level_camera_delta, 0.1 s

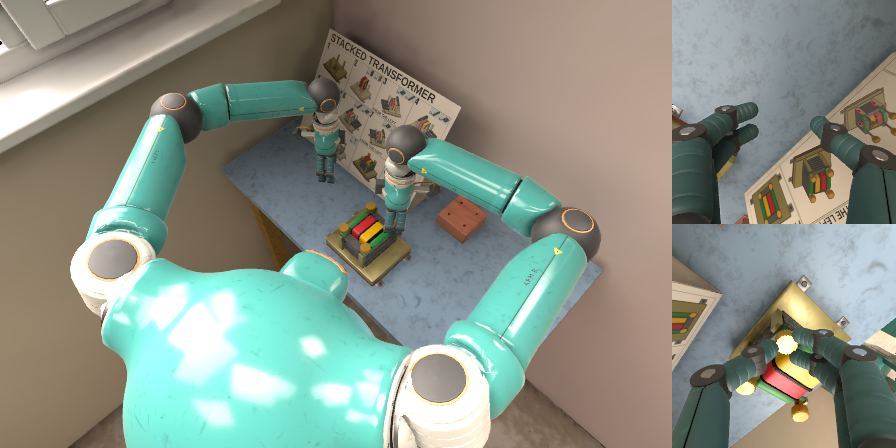R 81 805 520, -5 100 -4, -5 -5 -100, 11, tips 0 -14 144, 12 16 147, -12 12 146. L -61 840 710, 0 100 0, 20 1 98, 49, tips 0 34 146, 12 -32 147, -12 -32 147. Base. Camera 916, -5 84 54, 100 6 0

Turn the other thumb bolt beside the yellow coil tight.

R501499499501497502489t500499500i500501500m500501500 L500500500500500500500t500500500i500500500m500499500 B500500500
